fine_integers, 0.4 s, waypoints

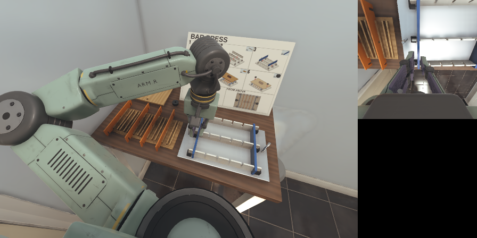R 526 27 948, 0 -1 -100, -7 -100 1, 15. Base. Head 14 50. Camera 231 18 1344, 63 15 -76, 24 -97 0
52603,2731,94840,31343,-1124,53,1459,0,0,0,2386,8654

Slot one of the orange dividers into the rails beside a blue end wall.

52842,14632,93379,31413,-1261,20,1458,-7,-16,0,2388,8653
